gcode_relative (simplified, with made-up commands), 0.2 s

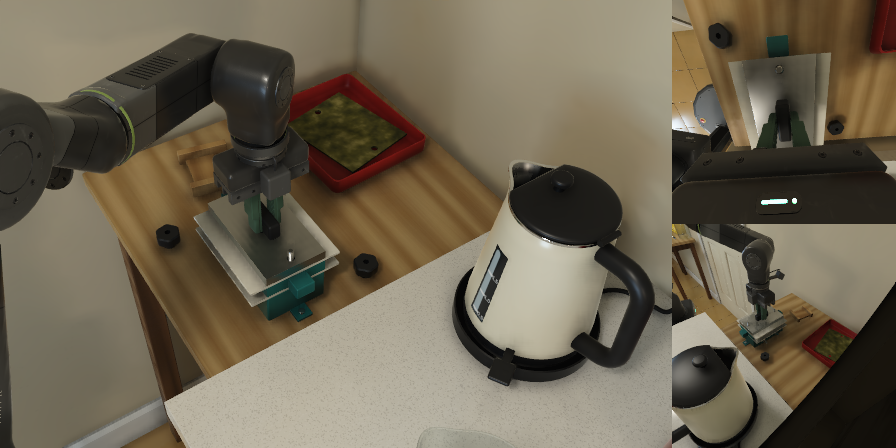R 457 -395 108, 0 0 -100, 30 -95 0, 18. Camera -223 -273 838, 65 -21 -73, -28 -96 3

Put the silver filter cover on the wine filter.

G91 G1 X0.0 Y0.0 Z0.0 A0.0 B0.0 C0.0 S47.7
